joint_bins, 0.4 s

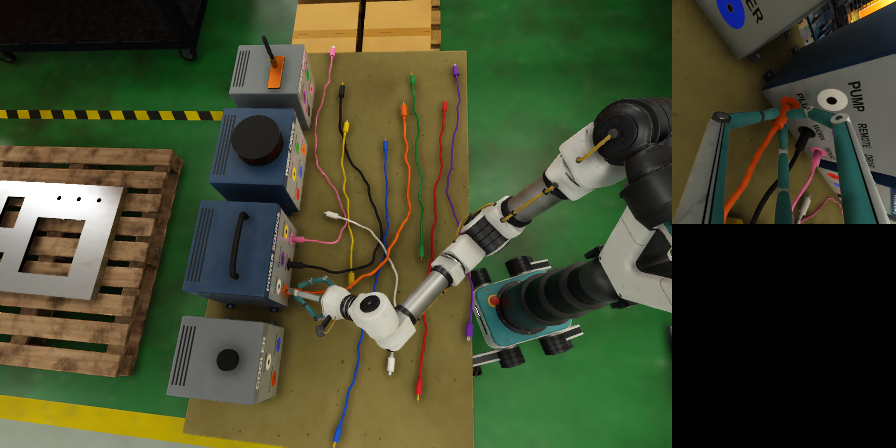R joints 25 0 -29 81 -36 -78 116, 721 -202 53, 65 -47 -60, -15 -85 51, 15, tips 0 -15 198, 9 5 198, -15 7 198. Torso joints 409. Base. Camera 541 16 1089, 2 -34 -94, -96 27 -12

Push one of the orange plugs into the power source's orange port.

130 128 129 126 129 129 128 1 128 130 127 125 126 127 132 126 127 128 128 128 128
